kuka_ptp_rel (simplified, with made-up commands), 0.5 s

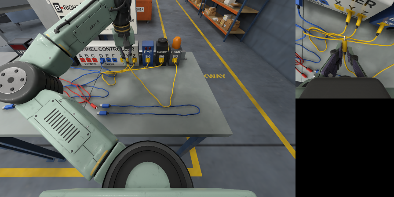R joints -62 107 70 94 -103 -104 -54, 733 106 118, 12 3 -99, 29 -96 0, 13. Torso joints 566. Base. Head 0 52. Camera 232 0 429, 62 0 -78, 0 -100 0

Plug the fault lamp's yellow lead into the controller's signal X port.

PTP_REL {A1 1.14, A2 -5.16, A3 4.11, A4 -7.52, A5 5.52, A6 3.70, A7 22.19}
GRIP(0.0)
